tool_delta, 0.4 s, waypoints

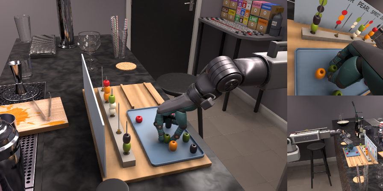R 82 436 582, -6 99 -13, -92 -1 39, 14, tips 15 33 122, 24 62 123, 6 60 123, -8 31 78, -18 32 70. Base. Camera 471, 2 47 88, 100 -4 0

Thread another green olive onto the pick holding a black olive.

R524511458501500500486t501506498i500498500m500496499r500498493l501498493 B500499500
